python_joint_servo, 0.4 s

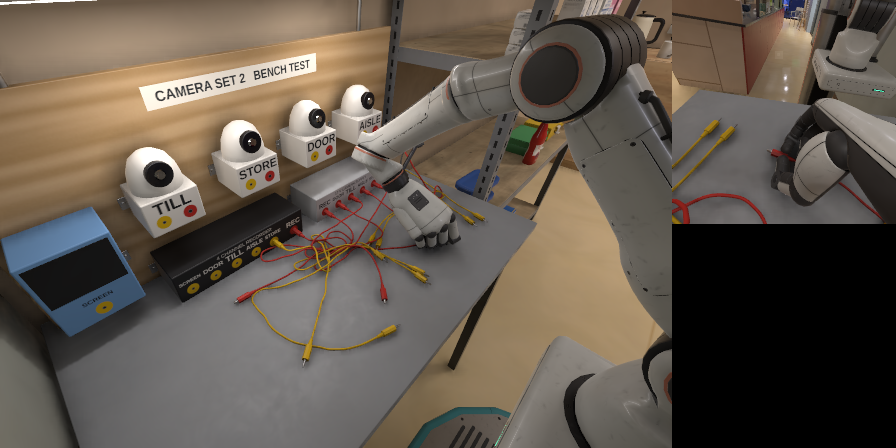R joints 13 43 88 -55 108 162, 494 -234 797, -9 -43 -90, -97 22 0, 0, tips 25 52 154, 26 78 156, 9 61 93, -14 58 84, -30 58 76. Torso joints 438. Base. Camera 240 401 1344, 55 -55 -63, -71 -71 0
arm.servo_j([0.225, 0.749, 1.529, -0.964, 1.892, 2.824])
arm.gripper.move(0.000)
arm.move_thumb(0.025, 0.052, 0.154)
arm.move_index(0.026, 0.078, 0.156)
arm.move_middle(0.009, 0.061, 0.093)
arm.move_ring(-0.014, 0.058, 0.084)
arm.move_little(-0.030, 0.058, 0.076)
torso.move(0.438)
base.move(0.000, 0.000, 0.000)

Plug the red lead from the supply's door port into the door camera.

arm.servo_j([0.203, 0.681, 1.561, -1.011, 1.923, 2.759])
arm.move_thumb(0.027, 0.069, 0.145)
arm.move_index(0.030, 0.062, 0.146)
arm.move_middle(0.009, 0.063, 0.088)
arm.move_ring(-0.014, 0.059, 0.078)
arm.move_little(-0.031, 0.060, 0.071)
